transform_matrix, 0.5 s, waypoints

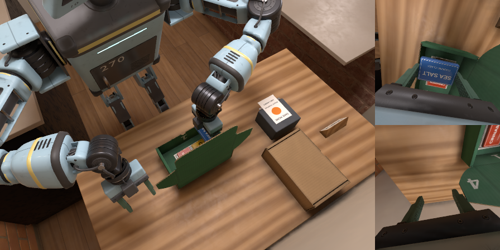R 546 -210 956, 42 2 -91, -3 100 0, 70. L 460 97 899, -2 0 -100, 100 -6 -2, 84. Base. Camera 765 -144 1668, -42 23 -88, 57 82 -6
right matrix: -0.908 -0.031 0.417 0.546 -0.027 1.000 0.015 -0.210 -0.418 0.002 -0.909 0.956; gripper: 0.070
left matrix: 0.055 0.998 -0.016 0.460 0.998 -0.055 -0.001 0.097 -0.001 -0.016 -1.000 0.899; gripper: 0.084
base: 0.000 0.000 0.000

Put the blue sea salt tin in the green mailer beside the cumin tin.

right matrix: -0.908 -0.031 0.418 0.546 -0.027 1.000 0.016 -0.211 -0.418 0.003 -0.908 0.956
left matrix: 0.067 0.998 -0.007 0.479 0.998 -0.067 0.002 0.031 0.001 -0.007 -1.000 0.844; gripper: 0.079
